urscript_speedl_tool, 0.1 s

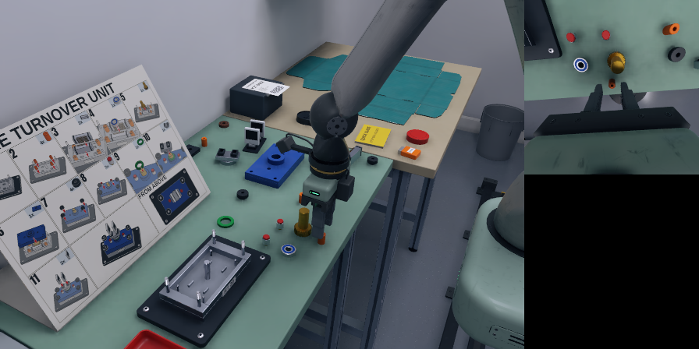R 119 563 699, 0 100 0, 48 0 88, 33. Base. Camera 1467, 1 54 84, 100 -1 0

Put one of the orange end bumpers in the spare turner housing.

speedl(in_tool([0.001, -0.001, 0.052, 0.00, 0.00, 0.00]), a=5)
rq_move(178)
set_base([0.000, 0.000, 0.00])
